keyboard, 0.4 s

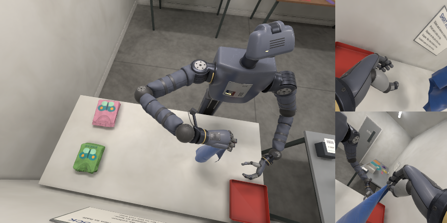R 267 670 167, 57 82 -5, 82 -57 -7, 0, tips 15 45 122, 21 56 125, 4 54 124, -12 51 122, -28 53 109. L 510 1078 75, -94 35 8, 9 0 100, 47, tips 15 -16 124, 21 -78 125, 4 -78 125, -13 -78 121, -27 -80 110. Base. Camera 1298, 0 91 42, 100 -1 0

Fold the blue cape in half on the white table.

-
